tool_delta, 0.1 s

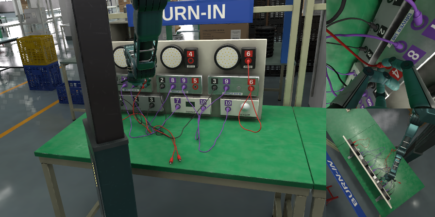R -143 490 1491, 19 74 65, 21 -67 71, 21, tips 0 30 106, 11 6 148, -12 7 149. Base. Camera 676, -3 39 92, 100 7 0

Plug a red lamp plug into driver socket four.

R500506504500500500496t500500500i480488484m521488485 B500500500
